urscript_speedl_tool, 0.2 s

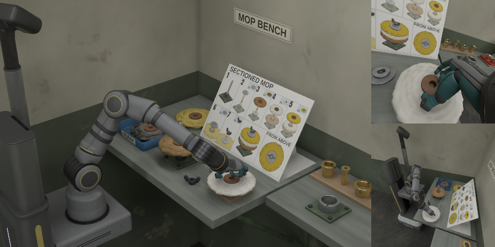R 133 1122 1690, -6 90 43, 99 0 13, 37, tips 13 5 95, 13 73 96, 5 36 62. Base. Camera 1180, -1 48 88, 100 2 0

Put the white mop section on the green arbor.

speedl(in_tool([0.000, -0.003, 0.005, 0.00, 0.00, 0.00]), a=5)
rq_move(137)
set_thumb([0.000, 0.000, 0.000])
set_index([0.000, 0.000, 0.000])
set_middle([0.000, 0.000, 0.000])
set_base([0.000, 0.000, 0.00])
